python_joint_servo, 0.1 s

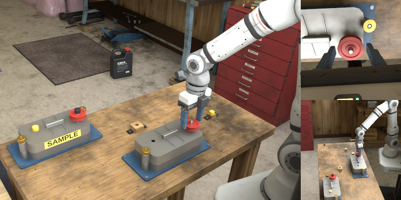R joints -27 6 130 0 44 10, 382 163 112, 0 0 -100, 30 -96 0, 67. Torso joints 491. Base. Camera -397 703 746, 77 -37 -51, -40 -91 6
arm.servo_j([-0.469, 0.099, 2.275, -0.003, 0.772, 0.170])
arm.gripper.move(0.067)
torso.move(0.491)
base.move(0.000, 0.000, 0.000)

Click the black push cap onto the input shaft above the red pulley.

arm.servo_j([-0.413, 0.075, 2.204, -0.002, 0.867, 0.114])
